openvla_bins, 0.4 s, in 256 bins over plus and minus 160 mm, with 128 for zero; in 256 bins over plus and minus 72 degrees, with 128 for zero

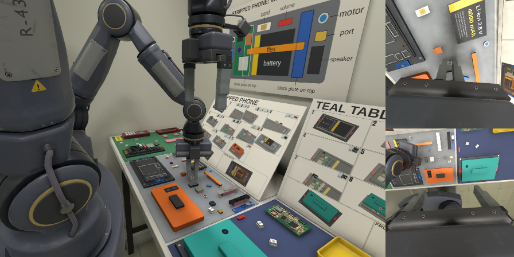R 22 -61 411, -3 96 27, 50 25 -83, 110. L -1 154 655, -3 96 27, 99 -1 12, 12. Base. Camera 348, 3 -96 -28

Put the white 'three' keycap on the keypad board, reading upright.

128 128 128 128 128 128 255 112 84 133 128 140 131 22 128 128 128
